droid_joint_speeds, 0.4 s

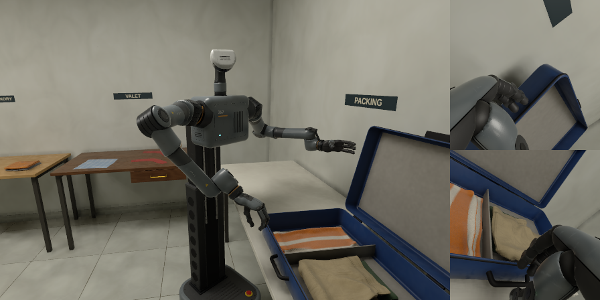R joints 70 76 -124 120 -30 -34 122, 462 -172 190, 16 6 -99, 90 40 17, 28, tips 17 25 124, 26 69 125, 6 69 125, -15 69 121. L joints -33 46 23 119 130 -8 15, 505 430 407, 73 -68 5, -68 -73 -2, 85, tips 16 4 124, 28 -97 125, 6 -97 125, -17 -98 121. Torso joints 850. Base. Camera 1067 -859 723, -73 64 -25, 66 75 -2

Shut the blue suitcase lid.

[-0.44, 0.18, 0.51, -0.36, -1.00, 0.73, 0.52, 0.71, 0.000, 0.000, 0.000, 0.000, 0.000, 0.000, 0.000, 0.000, 0.000, 0.000, 0.000, 0.000, 0.31, 0.52, -0.19, -0.30, 0.33, 0.48, 0.46, 0.05, 0.000, 0.005, 0.000, -0.002, -0.007, 0.000, 0.000, -0.007, 0.000, 0.000, -0.005, 0.000, 0.000, 0.000, 0.000, 0.000]
